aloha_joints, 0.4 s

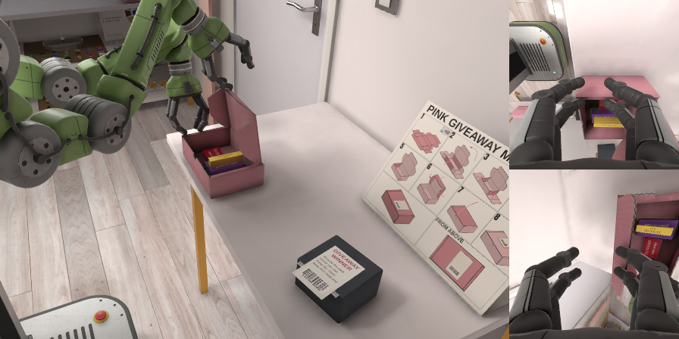R joints -37 11 54 70 112 127 -19, 586 65 1019, 62 -1 -78, -78 1 -62, 53, tips 19 -29 147, 18 40 149, -18 40 149, -18 -29 147. L joints 8 -12 66 55 72 -142 -129, 498 191 816, 0 -27 -96, 100 -3 1, 28, tips 18 22 147, 18 -22 147, -18 -22 146, -18 22 146. Torso joints 644. Base. Camera 179 -847 1434, 37 73 -58, 90 -44 2
[0.147, -0.207, 1.143, 0.954, 1.255, -2.470, -2.258, 0.22, 0.018, 0.022, 0.147, 0.018, -0.022, 0.147, -0.018, -0.022, 0.146, -0.018, 0.022, 0.146, -0.644, 0.185, 0.944, 1.224, 1.955, 2.221, -0.331, 0.42, 0.019, -0.029, 0.147, 0.018, 0.040, 0.149, -0.018, 0.040, 0.149, -0.018, -0.029, 0.147, 0.644, 0.000, 0.000, 0.000]

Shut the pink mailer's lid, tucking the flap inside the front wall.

[0.139, -0.200, 1.106, 0.962, 1.218, -2.445, -2.276, 0.23, 0.018, 0.022, 0.147, 0.018, -0.022, 0.147, -0.018, -0.031, 0.149, -0.018, 0.035, 0.150, -0.513, 0.609, 0.893, 0.656, 1.966, 2.589, -0.586, 0.41, 0.019, -0.029, 0.147, 0.018, 0.038, 0.147, -0.018, 0.032, 0.147, -0.018, -0.029, 0.147, 0.643, 0.000, 0.000, 0.000]
